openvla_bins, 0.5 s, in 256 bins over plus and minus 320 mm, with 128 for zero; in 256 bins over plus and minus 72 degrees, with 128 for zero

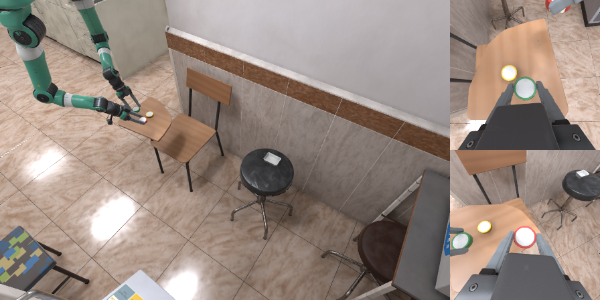R -478 -175 1506, 60 22 77, 44 72 -54, 49. L -560 -261 1641, 41 72 56, -54 69 -49, 49. Base. Camera 1880, -2 -62 -79

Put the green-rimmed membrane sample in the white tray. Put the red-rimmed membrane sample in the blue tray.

133 134 95 127 151 152 150 137 119 126 120 120 105 147 128 128 128
